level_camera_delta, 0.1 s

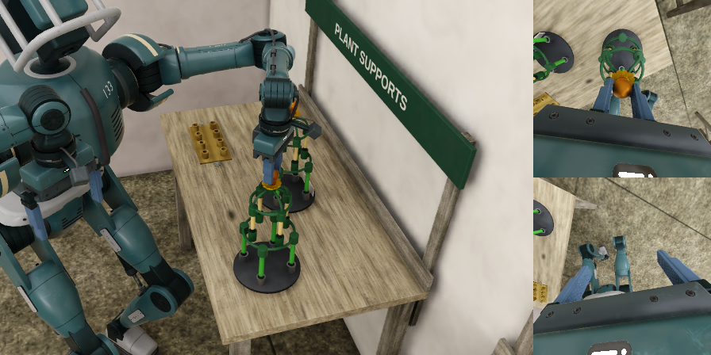R -314 680 730, 0 100 0, -58 0 -81, 110. L 44 791 995, 0 100 1, -43 1 -90, 30. Base. Camera 1740, 2 63 78, 100 -4 0

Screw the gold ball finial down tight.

R500500500 L500502500500508500490 B500500500
